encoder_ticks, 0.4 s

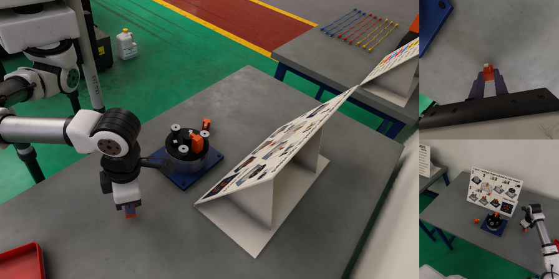R joints 58 107 -78 93 -73 100 -25, 749 -80 909, 1 0 -100, 90 -44 1, 21. Torso joints 465. Base. Camera 1065 -232 1467, -44 55 -71, 70 70 12
2708,3262,1159,3107,1221,3188,1761,21,465,0,0,2048

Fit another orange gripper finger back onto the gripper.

2704,3269,1166,3105,1228,3194,1766,10,465,0,0,2048
